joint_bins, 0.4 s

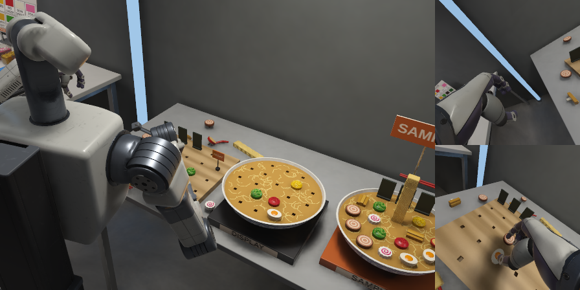R joints 15 13 -30 125 6 -92 42, 480 -64 65, 5 23 -97, 100 -3 4, 26, tips 15 18 125, 15 75 125, 6 43 74, -10 40 66, -21 39 59. L joints 39 56 -19 114 50 -79 27, 579 327 228, 20 -2 -98, -98 9 -20, 47, tips 15 -16 124, 23 -77 125, 6 -78 125, -10 -40 66, -21 -39 59. Torso joints 697. Base. Camera -545 -528 888, 80 21 -56, 28 -96 3

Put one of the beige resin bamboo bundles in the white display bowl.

160 115 66 81 102 144 207 69 128 128 128 128 128 128 128 128 128 128 128 128 128 128 128 128 128 128 128 128 128 128 124 128 128 128 128 128 128 128 128 128 128 128 128 128 128 128 128 128 128 128
